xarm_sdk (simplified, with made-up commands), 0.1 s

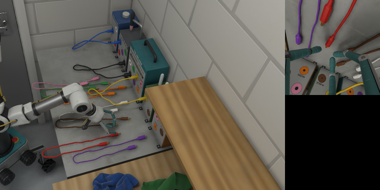R 316 -636 58, 46 -32 -83, 58 82 1, 24, tips 0 -38 199, 8 4 200, -7 4 199. Base. Camera -438 -1157 1372, 59 30 -75, 58 -81 13
arm.set_servo_cartesian([316.1, -636.2, 58.5, 179.3, 34.0, 144.5])
arm.set_gripper_position(117)
arm.move_thumb(0.0, -38.1, 199.3)
arm.move_index(7.6, 4.0, 199.8)
arm.move_middle(-7.4, 4.1, 199.3)
base.move(0.0, 0.0, 0.0)

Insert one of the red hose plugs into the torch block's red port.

arm.set_servo_cartesian([313.7, -638.0, 53.3, 179.6, 34.0, 144.5])
arm.set_gripper_position(118)
arm.move_thumb(0.0, -38.0, 198.7)
arm.move_index(7.5, 4.0, 199.9)
arm.move_middle(-7.5, 4.2, 199.3)
base.move(0.1, 0.1, 0.0)
